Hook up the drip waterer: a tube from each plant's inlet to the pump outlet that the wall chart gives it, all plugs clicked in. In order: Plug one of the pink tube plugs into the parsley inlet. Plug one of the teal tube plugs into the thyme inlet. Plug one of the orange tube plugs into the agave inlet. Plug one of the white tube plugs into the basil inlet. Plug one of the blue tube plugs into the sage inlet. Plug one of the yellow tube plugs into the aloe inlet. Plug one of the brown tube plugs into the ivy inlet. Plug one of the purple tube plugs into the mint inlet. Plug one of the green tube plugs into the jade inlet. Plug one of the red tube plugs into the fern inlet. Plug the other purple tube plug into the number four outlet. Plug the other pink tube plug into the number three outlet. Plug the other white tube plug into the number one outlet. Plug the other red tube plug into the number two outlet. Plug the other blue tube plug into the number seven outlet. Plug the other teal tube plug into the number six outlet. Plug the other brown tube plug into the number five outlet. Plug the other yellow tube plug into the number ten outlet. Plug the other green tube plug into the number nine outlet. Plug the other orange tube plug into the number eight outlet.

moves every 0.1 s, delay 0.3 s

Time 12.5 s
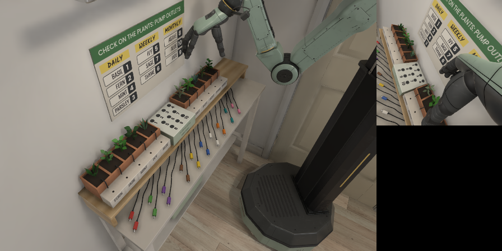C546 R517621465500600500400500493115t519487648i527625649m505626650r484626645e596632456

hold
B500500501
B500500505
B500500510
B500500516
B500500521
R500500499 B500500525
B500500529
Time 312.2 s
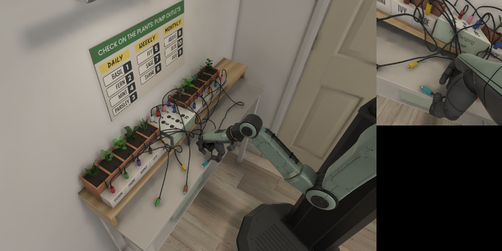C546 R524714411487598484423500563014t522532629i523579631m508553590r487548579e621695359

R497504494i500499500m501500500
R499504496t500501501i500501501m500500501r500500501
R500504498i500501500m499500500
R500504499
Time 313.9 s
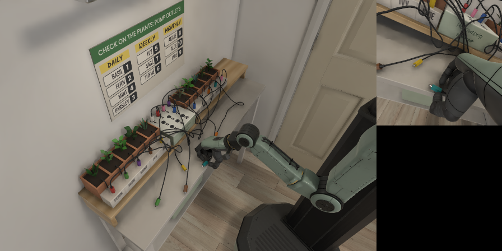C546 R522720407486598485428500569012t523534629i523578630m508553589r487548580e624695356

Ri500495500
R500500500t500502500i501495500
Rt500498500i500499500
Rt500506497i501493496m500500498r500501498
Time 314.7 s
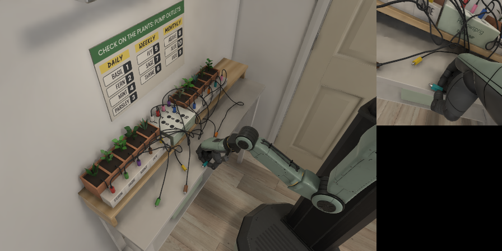C546 R522722407485598485430500571002t522539628i524568630m508552589r487548580e625695356

R498494501t503518491r500500497
R498492501m500500496r500501497
R499493501i503483490r500501497
R499495501t503518491i502483490m500500496r500501497
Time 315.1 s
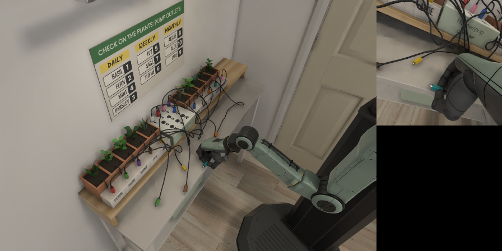C546 R521722407485598485430500571000t522541628i525567629m508553583r487549574e625695356

hold
Rt503519491m500501497r500501497
hold
hold
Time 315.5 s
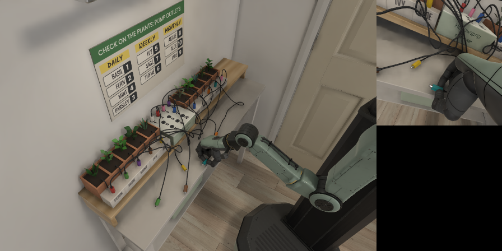C546 R521719408485598485430500571000t522541628i525567630m508553579r487549571e623695357

R498501501t503519490i503482489r500501499
R496502503500499500500
R495503505500498500500
R494504506500498500500
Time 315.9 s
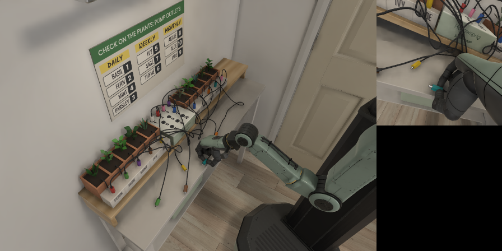C546 R521719408485598485430500571000t521542628i525567630m508554576r487550568e623695357

R496504504500498500500t503513493i502489493m500500503r500499503
R498504501t502502498i500502498m500499508r500497507
Rt501493502i498511500m500498510r500499509
R500501500t501491502i497512500m500500507r500500508
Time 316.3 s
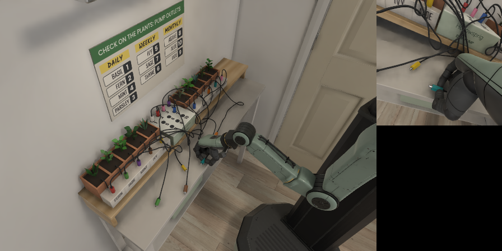C546 R518720410486598485428500569000t521542628i525567630m508554576r487551567e621694359

Rt500492501i497510501m500500506r500499506
Rt500497499i499503500r500499503
Rt500500499
hold
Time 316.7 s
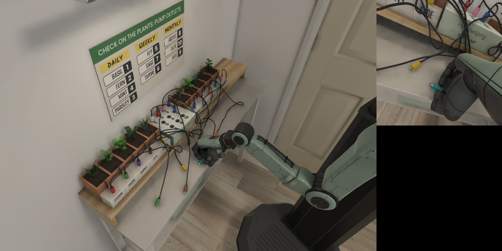C546 R518722410486598485427500569009t522536629i524576630m508552586r487549576e621694359

R500499500i500499500
hold
hold
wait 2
R501500500
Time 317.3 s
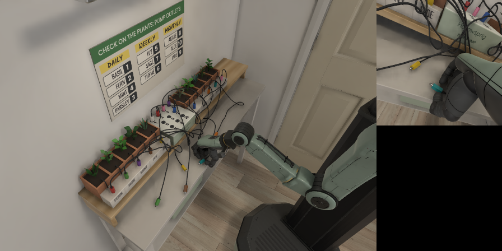C546 R518721410486598485427500569013t522534629i523579630m508552589r487548579e621694359

R501501500500501500500t500501500i500499500
R501502500500502500500t500505500i501495500
R500503500500502500500
R500502500i501495500
Ri500495500
R501501500t500501500i500495500
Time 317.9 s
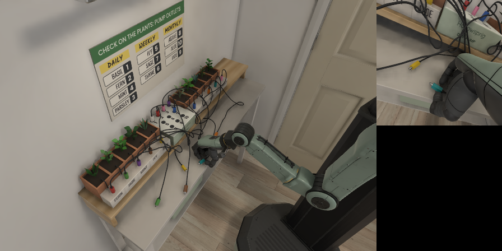C546 R518722410486598485428500570011t522535629i523578630m508552589r487548579e621695359

Rt500501500i500495500
Rt499502500i500498500
Rt500501499i501497498
Rt501508496i502491495m500500497r500500497
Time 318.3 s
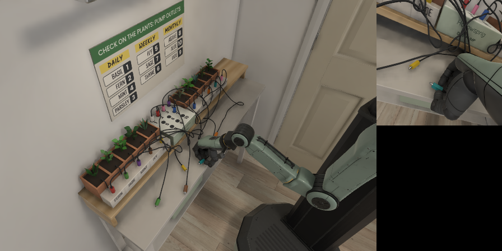C546 R518722410485598485429500570003t523539628i524571631m508552589r487548579e621695358

Rt502515492i503485491m500500496r500500496
R500499500t502518491i503483491
R500497500m500500496r500500497
R499494500m500500496r500500497
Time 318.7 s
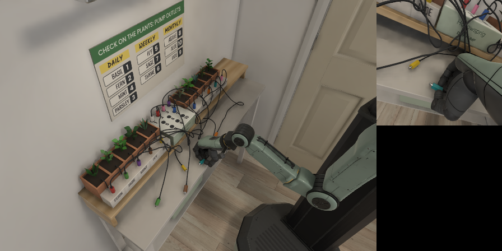C546 R518723410485598485429500570001t523540628i525568630m508552589r487548579e621695358

R500492500t503518491i503484491m500500496r500500497
R500493500m500500496r500501497
R500495500m500500496r500501497
Rt503515494i503487494m500500496r500501497
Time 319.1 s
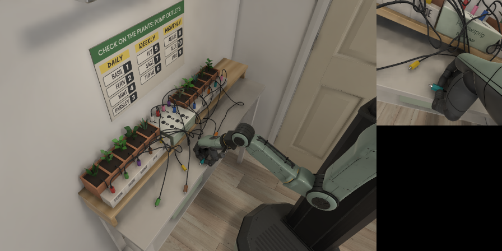C546 R518721410485598485429500570000t521541628i525566629m508552583r487549574e621695359

R500499500t503511496i502491496m500500497r500501497
Rt502509497i499493497m500501497r500501497
Ri496492496r500501498
Rm500502499r500502499
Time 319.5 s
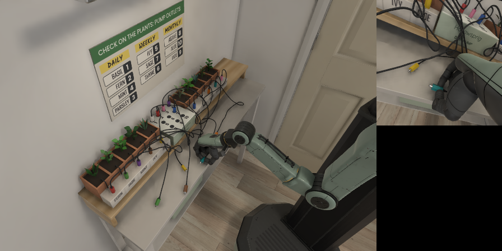C546 R518719410485598485429500570000t521541628i527566630m508552578r487550570e620694359

hold
hold
R500493499503499500500
R500484498506496500500
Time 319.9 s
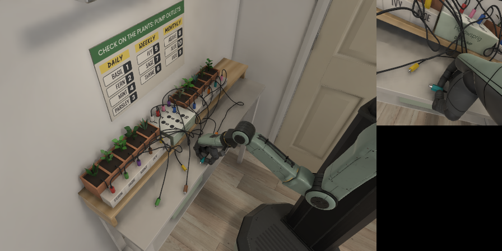C546 R518719410485598485429500570000t521541629i525567631m508553575r487551567e620694359

R501471497512493499500
R502460496517490499500
R501453496519488498500t503511495i502490495
R499450497520488498500t503513494i502488494
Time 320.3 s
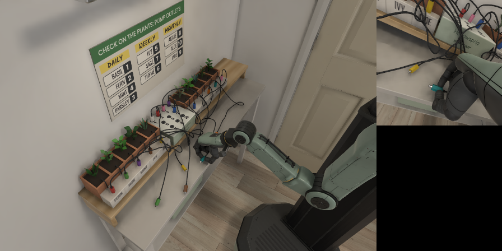C546 R518716410486598489427497568001t521541629i525567631m508554575r487552567e620694359

R497449499521487498500t503515493i503487493
R496450501522487498500t503517492i503485492
R493450504522487499500t503518490i502484490
R489452507521487499500t505519490i500483489
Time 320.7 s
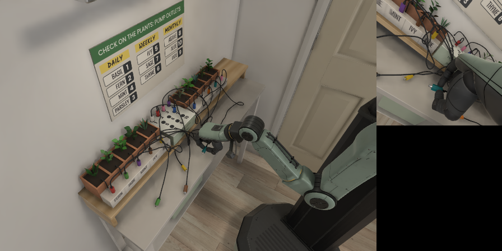C546 R519696410487598516417481552001t521541629i525567631m508554575r487552567e618694359

R485455511521488498500
R482459514521488498500
R478465517521487499500
R474471521520487499500
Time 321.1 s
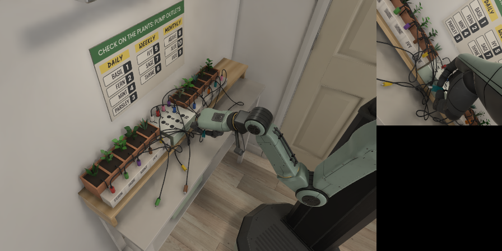C546 R516673413483588544408469526000t520542628i526566631m508554575r487552567e610693361

R470480525520488499500
R468489527520488500500
R468499527520488500500
R468508527520488500500
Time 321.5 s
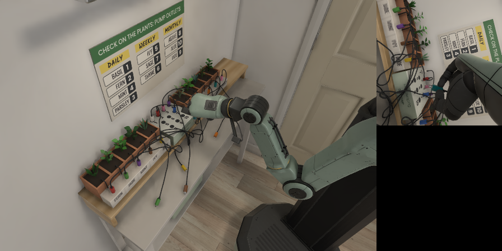C546 R505656421474571566405468497000t520542629i525566631m508554575r487552567e599689367

R471519525519488500500
R475527522519489500500
R481534517518489500500
R486537513517489500500
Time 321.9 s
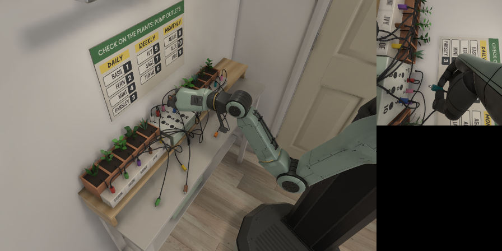C546 R490654434462549579408475471000t520542629i525566631m508554575r487552567e596688371

R492530509513492500500
R497522505508495500500
R500512501504497500500
hold
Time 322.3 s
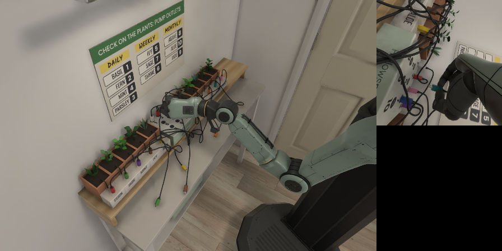C546 R480666442449527582414487451000t520542629i525566631m508554575r487552567e600689371

hold
R500501500
hold
hold
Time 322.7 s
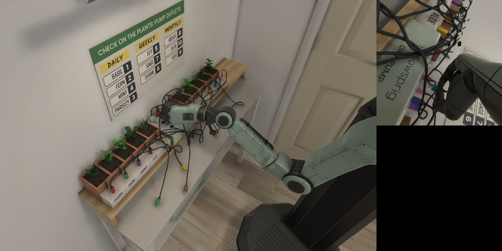C546 R479671443445520581416491446000t520542629i525566631m508554575r487552567e603690371

R500503499500500501500
R500505499500500502500
R500508499501500503500
R500510499501500503500
R501510499500500503500
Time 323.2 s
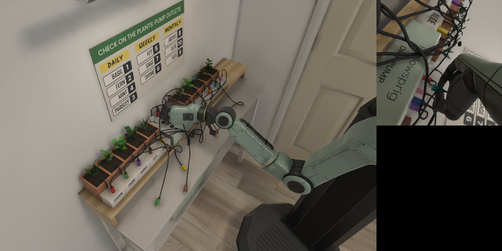C546 R479672443445520581416490446000t520542629i525566631m508554575r487552567e603690371

R501507500
R500506501
R500507500
R501508500
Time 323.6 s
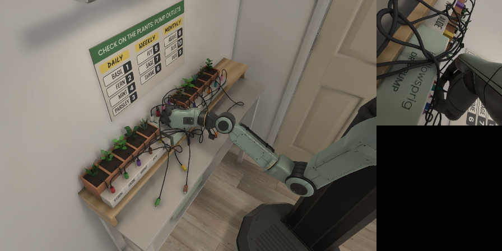C546 R479676443445517581417487446000t520542629i525566631m508554575r487552567e605691369

R501507500
R501507500
hold
R501506500500500499500
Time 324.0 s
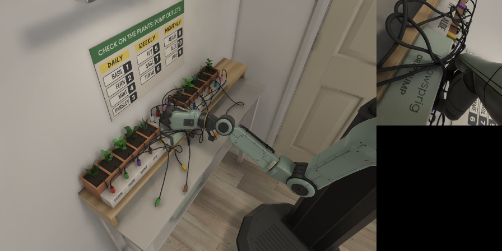C546 R479677443444516581417486446000t520542629i525567631m508554575r487552567e606691369

hold
hold
R501506501499500499500
R501507501498500499500
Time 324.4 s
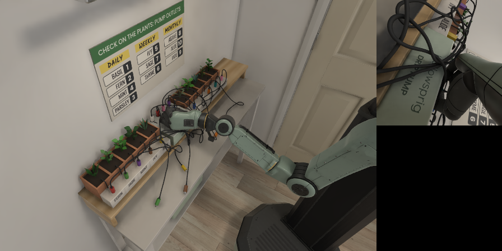C546 R479678443445516582417486446000t520542629i525567631m508554575r487552567e606691369

R501508501498500500500
R501510501
R500512501499500499500
R500513501
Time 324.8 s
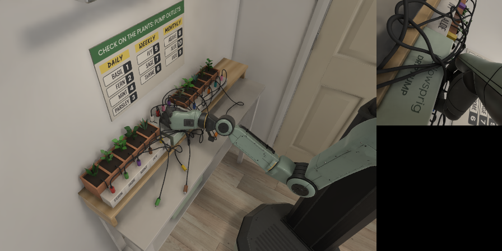C546 R480678443445517581417485447000t520542629i525567631m508554575r487552567e606691369

R500514501
hold
hold
R500513501
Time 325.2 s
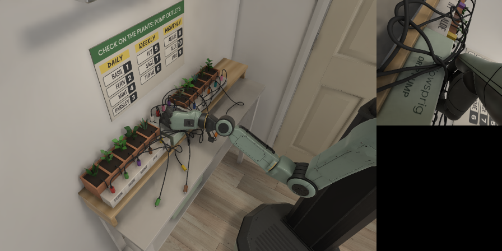C546 R480678443445518581417484447000t519542628i524567631m508554575r487552567e606691369

hold
hold
R501510501
R501507501
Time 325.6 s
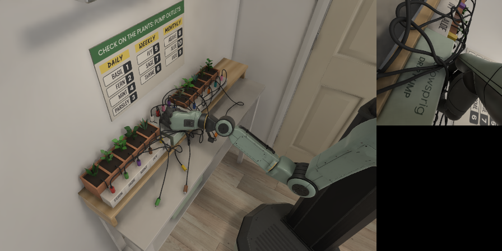C546 R480679443445518581417484447000t518543628i524567631m508554575r487552567e606691369

R500504501
R500500501
R501498501
R501497501
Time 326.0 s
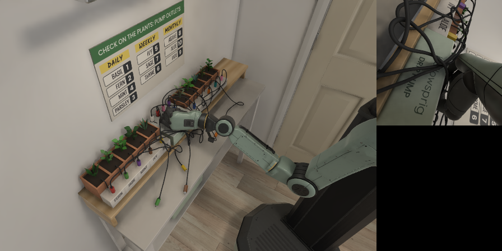C546 R480679443445518581417484447000t519543628i524567631m508554575r487552567e606691369

R501497500
hold
hold
R500499500
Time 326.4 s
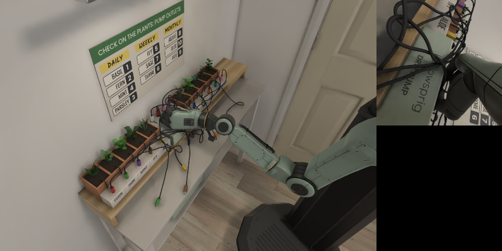C546 R480678443445519581417485447000t520542629i525567631m508554575r487552567e606691369

hold
R500498500
hold
R500498499
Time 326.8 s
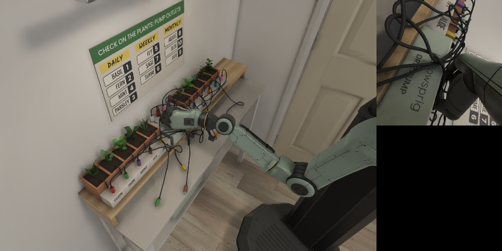C546 R480677443445519581417485447000t521542629i525567631m508554575r487552567e606691369

hold
hold
hold
R500500500501500499500
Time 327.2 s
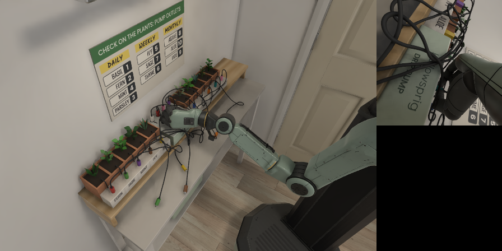C546 R480677443445518581417485447000t521542629i525567631m508554575r487552567e605691369

R500500500502500498500
R499500499503500497500
R499500498503500497500
R499500498503500497500
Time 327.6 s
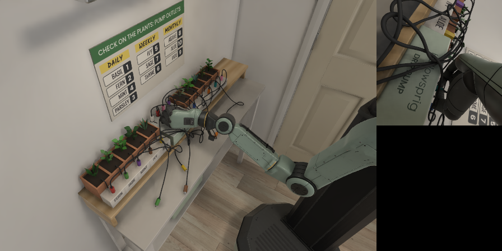C546 R480677443445518581417486447000t520542629i525567631m508554575r487552567e605691369

R499500499502500498500
R499500499501500499500
hold
hold
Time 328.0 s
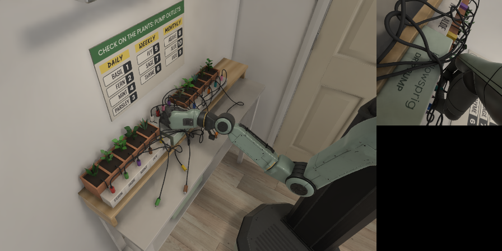C546 R479677443446517582416492446000t520542629i525567631m508554575r487552567e605691369

R500502500
R500503500
R501505500
R501507500
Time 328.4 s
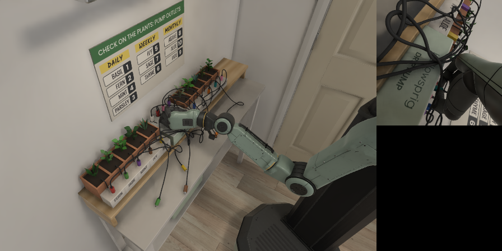C546 R479677443446517582416493446000t520542629i525567631m508554575r487552567e604691369

R501508500
R501509501
R501509501
R501509501
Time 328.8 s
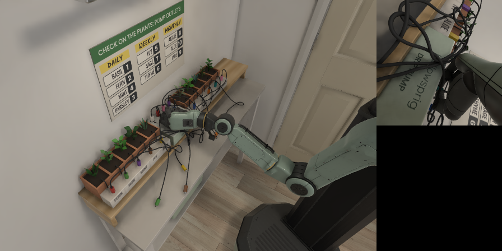C546 R479678443446516582416493446000t520542628i524567631m508554575r487552567e605691369

R500509501
hold
hold
R501509501
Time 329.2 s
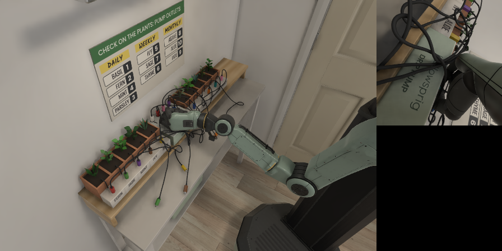C546 R479678443446516582416492446000t519542628i524567631m508554575r487552567e605691369

R501509502
hold
R501510502
hold
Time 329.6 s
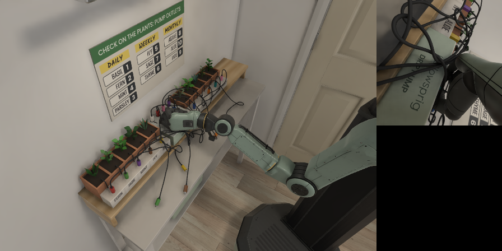C546 R479678443446516582416492446000t519542628i524567631m508554575r487552567e605691369

hold
R501508502
R500506501499500500500
R500504501499500501500
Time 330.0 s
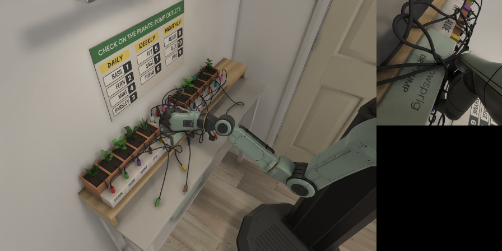C546 R480678443446516582416492446000t519543628i524567631m508554575r487552567e605691369

R500502500499499502500
R500501499499499502500
R499501499499500502500
hold
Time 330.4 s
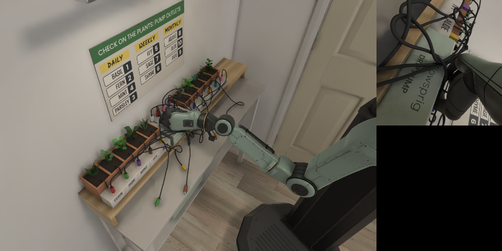C546 R479678443446517582416490446000t520542628i524567631m508554575r487552567e605691369

R500503499
R500505500
R500507500
R500508499
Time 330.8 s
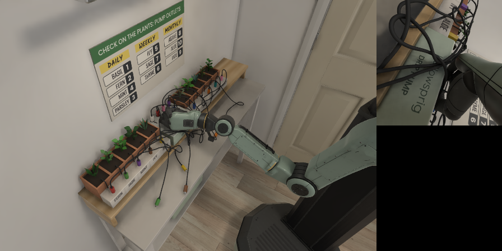C546 R479678443445516582417487446000t520542629i525567631m508554575r487552567e606691369

R499509499
R499509500499500499500
hold
hold
